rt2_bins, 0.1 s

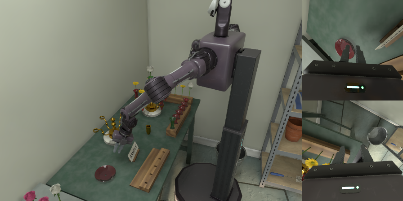R 373 -445 191, 0 0 -100, -78 -62 0, 44. L 399 533 108, 27 32 -91, -63 -65 -42, 17. Base. Camera -299 1187 984, 49 -71 -51, -83 -56 -3

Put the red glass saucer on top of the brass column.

0 128 128 128 128 128 128 153 118 138 120 132 123 130 216 128 128 128
